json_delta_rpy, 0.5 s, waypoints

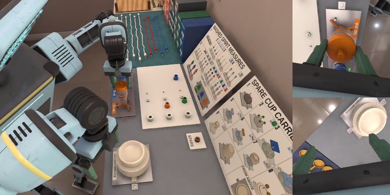R 497 -22 237, 0 0 -100, 0 100 0, 110. L 334 338 150, -1 0 -100, -94 -33 1, 56. Base. Camera 737 -219 755, -31 63 -71, 91 41 -4

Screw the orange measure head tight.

{"right": {"position": {"x": -0.1, "y": 0.0, "z": 0.1}}, "left": {"position": {"x": 0.0, "y": -0.5, "z": -0.7}, "rotation": {"roll": 0.0, "pitch": 0.0, "yaw": -35.0}, "grip": 0.42}, "base": {"forward": 0.0, "left": 0.1, "turn_left": 0.0}}
